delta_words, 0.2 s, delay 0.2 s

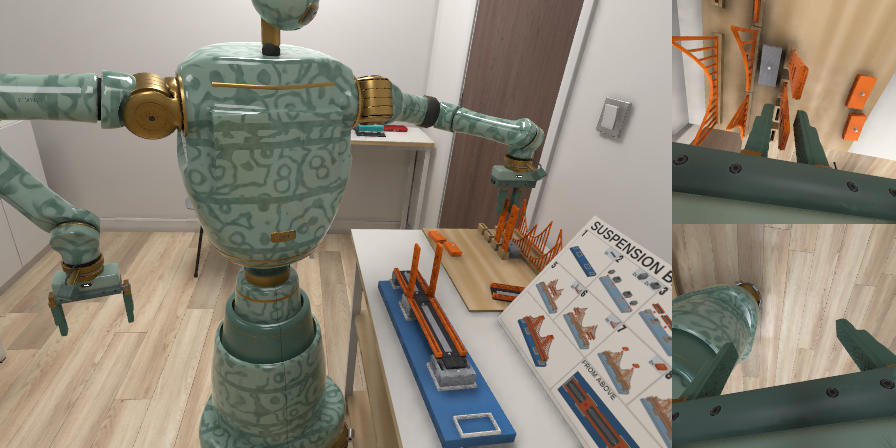R -461 586 686, 0 100 0, -92 0 -40, 110. L 506 457 1083, 0 100 0, -100 0 -8, 24. Base. Camera 1376, 2 44 90, 100 -5 0

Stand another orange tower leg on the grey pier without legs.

R right 0 L right 1 down 28 tipaway 0 B500500500
